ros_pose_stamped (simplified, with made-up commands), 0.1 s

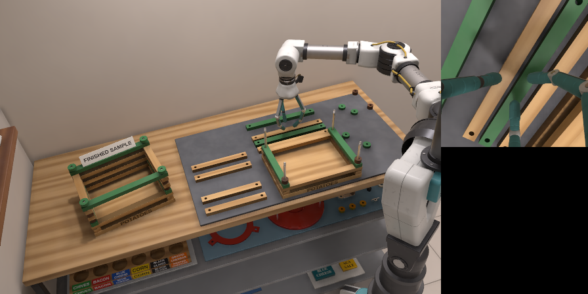R 618 -277 65, -1 0 -100, -85 53 1, 39, tips 0 -26 199, 22 13 200, -22 13 200. Base. Camera -151 800 1144, 55 -50 -66, -74 -67 -11
pose: {position: {x: 0.6184, y: -0.2774, z: 0.0647}, orientation: {x: 0.484, y: -0.875, z: -0.003, w: 0.004}}
gripper: {position: 0.0389}
thumb: {thumb_x: 0.0000, thumb_y: -0.0260, thumb_z: 0.1991}
index: {index_x: 0.0221, index_y: 0.0131, index_z: 0.1999}
middle: {middle_x: -0.0222, middle_y: 0.0131, middle_z: 0.1997}
base: {forward: 0.0000, left: 0.0000, turn_left: 0.000}

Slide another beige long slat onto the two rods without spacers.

pose: {position: {x: 0.6240, y: -0.2855, z: 0.0573}, orientation: {x: 0.482, y: -0.876, z: 0.000, w: 0.001}}
gripper: {position: 0.0385}
index: {index_x: 0.0222, index_y: 0.0131, index_z: 0.1998}
middle: {middle_x: -0.0225, middle_y: 0.0135, middle_z: 0.1994}
base: {forward: 0.0001, left: -0.0001, turn_left: 0.000}
